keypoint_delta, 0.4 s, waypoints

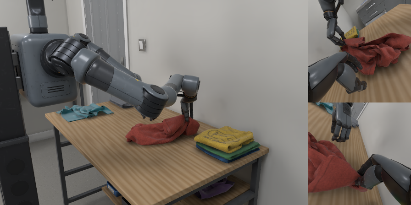R 151 449 1233, 6 100 -1, -2 1 100, 0, tips 14 36 124, 24 51 125, 6 54 126, -13 48 121. L -42 485 1354, 0 100 -1, -81 1 59, 38, tips 17 -20 123, 26 -74 125, 6 -74 124, -15 -75 121. Base. Camera 1335, -1 29 96, 100 2 0

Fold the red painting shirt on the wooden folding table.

R500500500500500504500500495t509546475i498474486m500485492r500500500 L504524480511502490505497498t500500500i500500501m500500500r500500500
